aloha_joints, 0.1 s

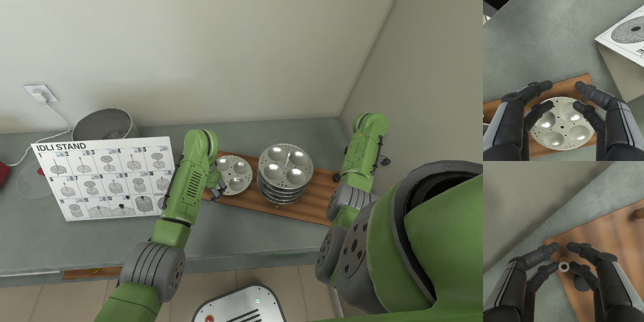R joints 45 14 35 45 129 117 -33, 392 -587 49, -16 -13 -98, -60 80 0, 11, tips 18 -14 146, 18 13 146, -18 16 147, -18 -15 147. L joints -30 4 51 45 134 127 25, 488 -39 84, -2 3 -100, 76 65 0, 33, tips 18 25 147, 18 -25 147, -18 -24 146, -18 24 147. Torso joints 769. Base. Camera 102 -26 805, 54 -18 -82, -32 -95 0
[-0.532, 0.073, 0.883, 0.785, 2.340, 2.218, 0.443, 0.26, 0.018, 0.025, 0.147, 0.018, -0.025, 0.147, -0.018, -0.024, 0.146, -0.018, 0.024, 0.147, 0.793, 0.250, 0.610, 0.784, 2.247, 2.047, -0.575, 0.08, 0.018, -0.014, 0.146, 0.018, 0.013, 0.146, -0.018, 0.016, 0.147, -0.018, -0.015, 0.147, 0.769, 0.000, 0.000, 0.000]

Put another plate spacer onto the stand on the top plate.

[-0.531, 0.072, 0.884, 0.786, 2.340, 2.218, 0.443, 0.26, 0.018, 0.025, 0.147, 0.018, -0.025, 0.147, -0.018, -0.024, 0.146, -0.018, 0.024, 0.147, 0.775, 0.215, 0.720, 0.792, 2.181, 2.168, -0.704, 0.10, 0.018, -0.014, 0.146, 0.018, 0.014, 0.146, -0.018, 0.013, 0.147, -0.018, -0.014, 0.147, 0.769, 0.000, 0.000, 0.000]
